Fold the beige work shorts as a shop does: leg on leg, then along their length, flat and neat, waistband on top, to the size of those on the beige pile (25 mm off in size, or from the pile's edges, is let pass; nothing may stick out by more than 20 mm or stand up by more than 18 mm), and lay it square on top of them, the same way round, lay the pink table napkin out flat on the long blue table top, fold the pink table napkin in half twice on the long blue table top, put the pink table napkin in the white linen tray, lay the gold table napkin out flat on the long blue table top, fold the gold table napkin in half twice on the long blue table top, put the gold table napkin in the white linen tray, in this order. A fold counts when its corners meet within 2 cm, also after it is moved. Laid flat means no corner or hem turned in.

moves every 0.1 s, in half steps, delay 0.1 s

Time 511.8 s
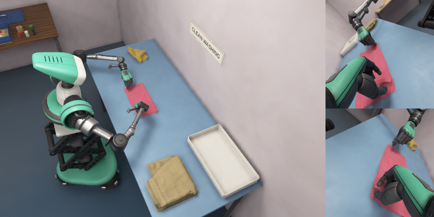C551 R459875546499600500464499593000t516537622i516558623m506544572r490540564l479539558e439823448 L431869611506599486460516590020t515477625i515429626m507456574r490460566l479461560e339823648

Rt503522490i504479490m500500497r500500497l501501498
Rm500500497l500500498
Rt503524489i505477488m500500497r500501497l500500498
Rt503525488i505475487m500500497l500500498
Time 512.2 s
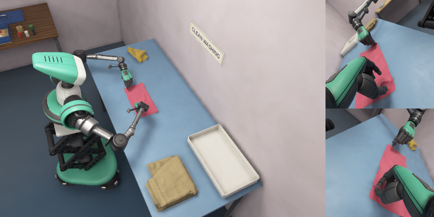C551 R459875546499600500464499593000t516541621i517554623m506544568r490540560l479540555e439823448 L431869611506599486460516590020t515477625i515429626m507456574r490460566l479461560e339823648

Rm500500497r500501497l500501498
Rt503525488i505474486m500500497l500501498
Ri505473486m500501498r500501498
Rl500501499
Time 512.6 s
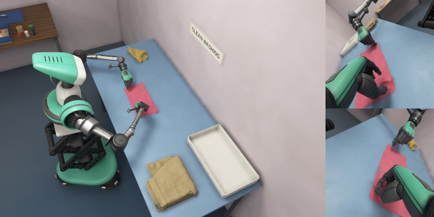C551 R459875546499600500464499593000t516542622i517555624m506544564r490541557l478541552e439823448 L431869611506599486460516590020t515477625i515429626m507456574r490460566l479461560e339823648

Rt503526487i505472485m500501499r499501499
Ri505472484r499501499
Rt503527486
Ri506471484
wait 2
R498498500496500498500t504527486i506471484
R498496500494500496500
R498494502490500495500e509486511
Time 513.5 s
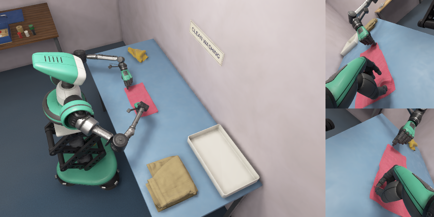C551 R459875546499600499464500593000t515542622i516554624m506545562r490543556l478542551e439823448 L431869611506599486460515590020t515477625i515429626m507456574r490460566l479461560e339823648

R498494502486500495500t504528486
R498492502482500493500
R498492502479500491500
R498488502477500489500i506470483
